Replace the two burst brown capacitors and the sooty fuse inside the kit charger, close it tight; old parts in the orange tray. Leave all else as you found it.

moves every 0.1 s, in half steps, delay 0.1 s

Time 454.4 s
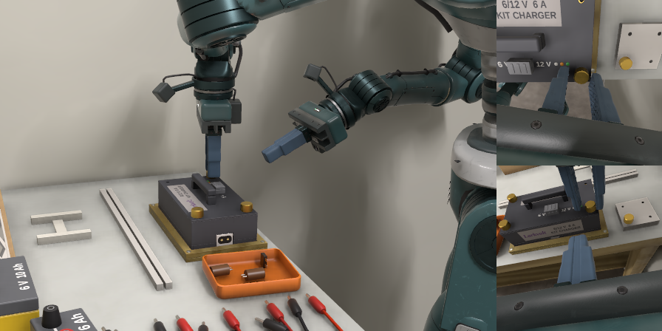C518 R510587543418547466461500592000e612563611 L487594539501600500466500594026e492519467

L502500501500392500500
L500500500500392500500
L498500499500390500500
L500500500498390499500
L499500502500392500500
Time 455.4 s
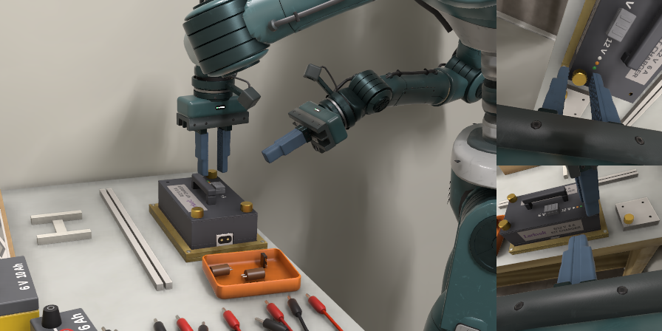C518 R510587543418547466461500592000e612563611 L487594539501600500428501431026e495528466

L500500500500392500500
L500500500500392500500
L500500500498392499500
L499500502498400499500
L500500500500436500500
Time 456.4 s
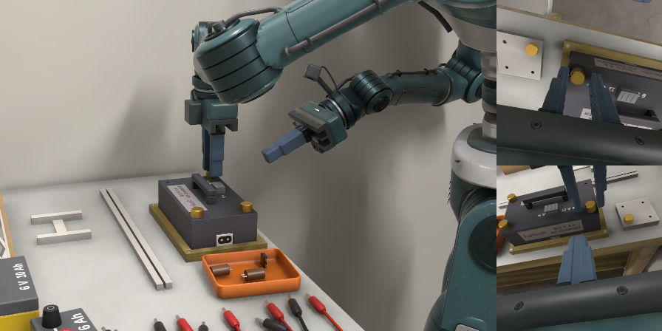C518 R510587543418547466461500592000e612563611 L487594539500600500536500407022e499534466

hold
hold
hold
L500500497500546500494
L501500498500590500500
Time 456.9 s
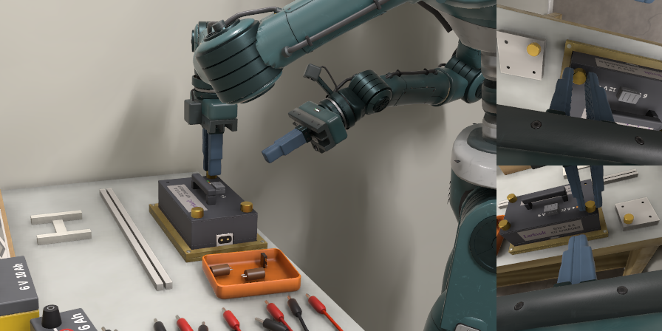C518 R510588543418547466461500592000e612563611 L487594540500600500525500403016e498533466

L501500498500608500500
L501500498499612502500
L501500498499612502500
L501500498500610500500
L501500498500610500500
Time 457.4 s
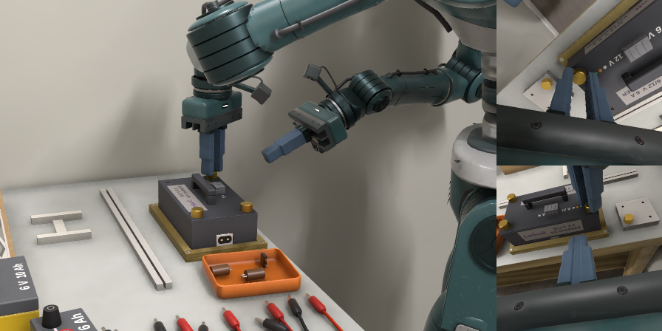C518 R510588543418547466461500592000e612563611 L487594540501600500432501427016e495527466

L501500498502612501500
L501500498502612501500
L501500498499610502500
L504500498499612502500
L504500498499610502500
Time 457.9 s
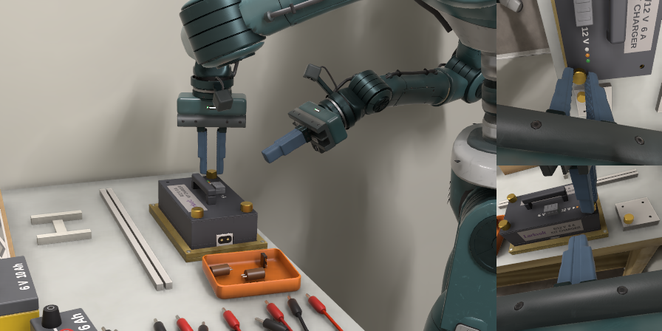C518 R510588543419547466461500592000e612563611 L487594540501600500402501518016e493523467

L504500498500610503500
L504500498502612501500
L504500498500612500500
L504500498500612500500
L504500498499612502500
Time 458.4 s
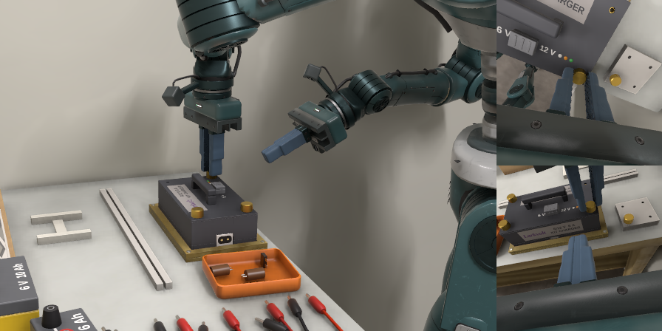C518 R510588543419547466461500592000e612563611 L486594540500600500463500593016e491518467

L504500498499612502500
L505500497500610500500
L505500497500610500500
L505500497500610500500
L505500497498606499500
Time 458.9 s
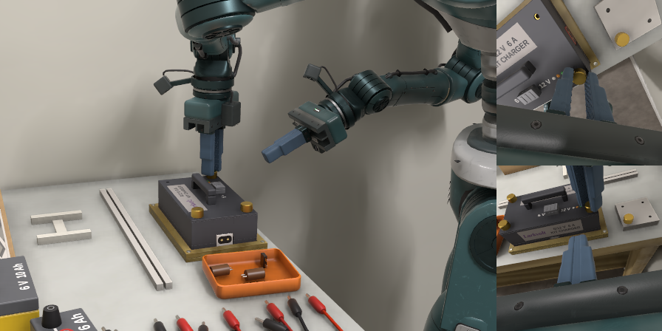C518 R510588543419547466461500592000e612563611 L486594540500600501558499582017e490515468

L500500500500478500500
hold
hold
hold
hold
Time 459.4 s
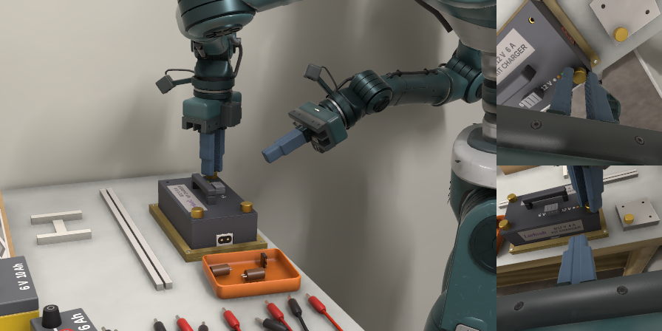C518 R510587543418547466461500592000e612563611 L487594540500600501550500587016e491515468

L500494500500522500490
L500494500500546500500
L499496502502556501500
L499496502500554503500
L499496502500536503500
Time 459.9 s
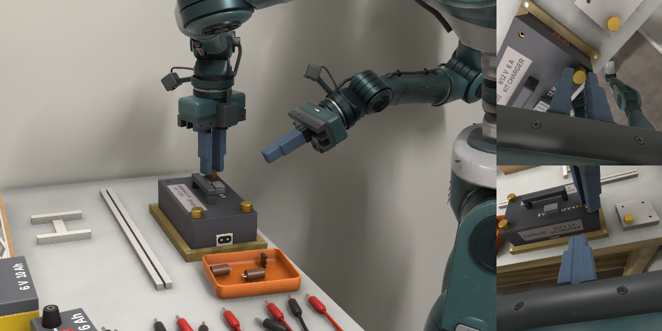C518 R510587543418547466461500592000e612563611 L487593540500600501576499565016e490514469

hold
hold
R500496500 L500500500500500500500
hold
hold
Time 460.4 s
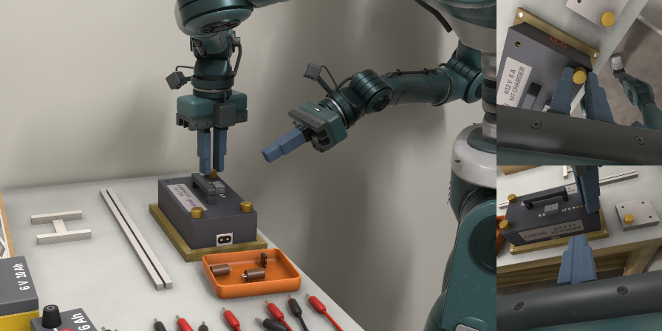C518 R510587543418547466461500592000e611562611 L487593540500600501580499560016e490514469

hold
R500494500 L500500500
hold
hold
hold
L500498500500500500510
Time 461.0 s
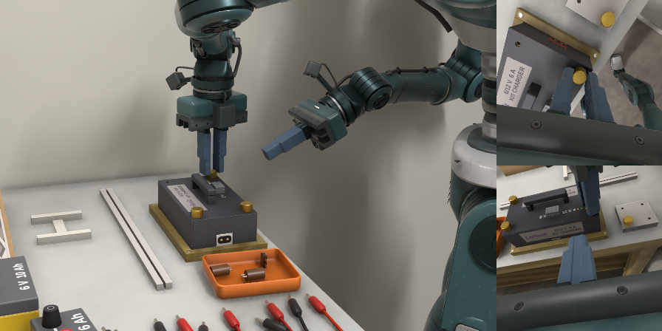C518 R510586543419547466461500592000e611562611 L487594540500600501580499560016e490514469

hold
hold
hold
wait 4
L500496500
L500492500500502500500
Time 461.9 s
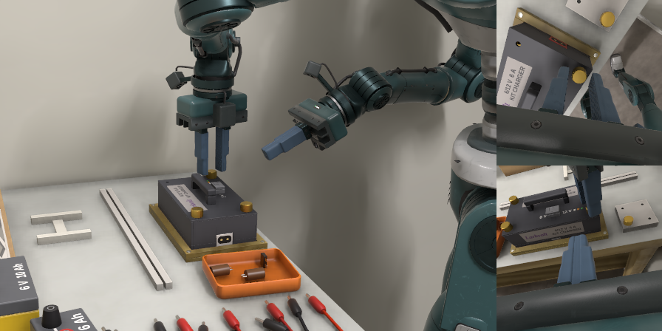C518 R510586543419547466461500592000e611562611 L487593540500600501580499560026e490514469

L500492500
hold
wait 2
L500498500
L500494500500492500500
L497488503500456500500
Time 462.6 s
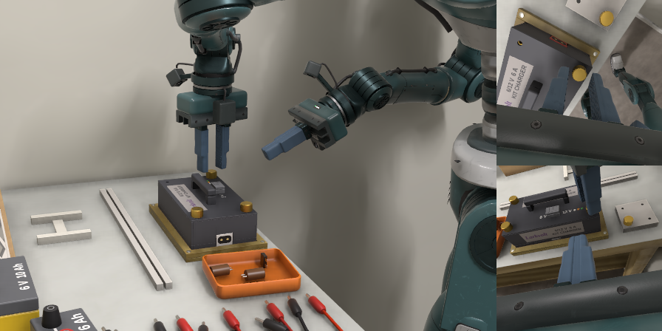C518 R510586543418547466461500592000e611562611 L487592540500600501580499560026e490513468

L496488507500414500500
L497490510501394498500
L496492515500388497500
L493494520500388497500
L492496528501388498500
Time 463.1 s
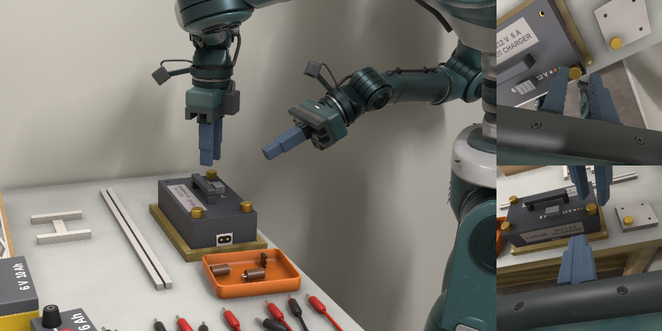C518 R510586543418547466461500592000e611562611 L485589542500600501511499599026e491515470

L490498531501388498500
L487500534501388498500
L490502533500390497500
L490502531500390497500
L491504526500388500500
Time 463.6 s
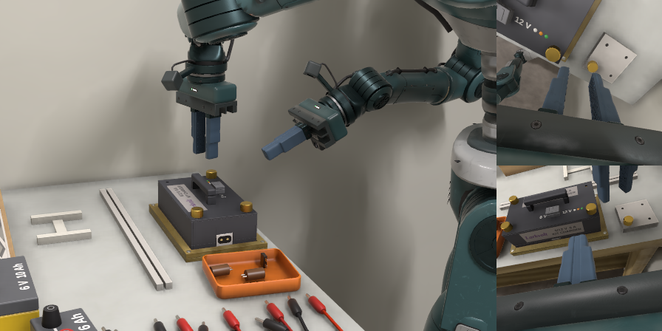C518 R510586543418547466461500592000e611562611 L483589551500600501422500562026e492519478

L493508520500388500500
L494512516501388498500
L495514512501388498500
L497518510501388498500
L498522509501390498500
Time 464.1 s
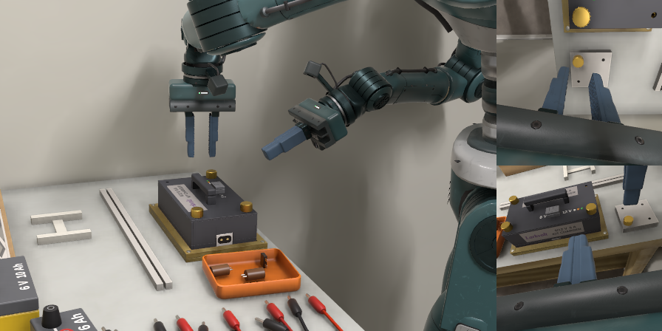C518 R510586543419547466461500592000e611562611 L481592555500600501406500466026e495524483

L499526504500388497500
L499526502500390497500
L500524500501390498500
L500522500500390500500
L500518500500388500500
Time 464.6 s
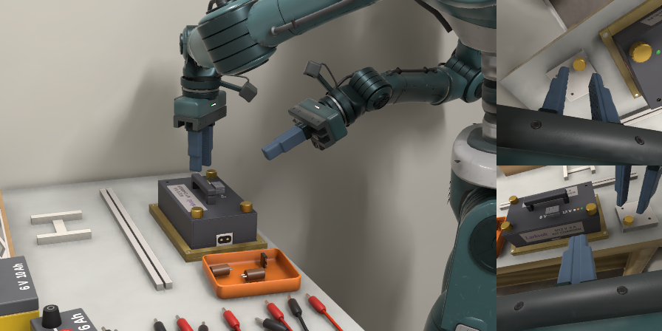C518 R510586543419547466461500592000e611562611 L481598556500600501479501402026e499531484

L500512500500396497500
L500506500501434498500
L500502500500476500500
L500500500500496500500
hold
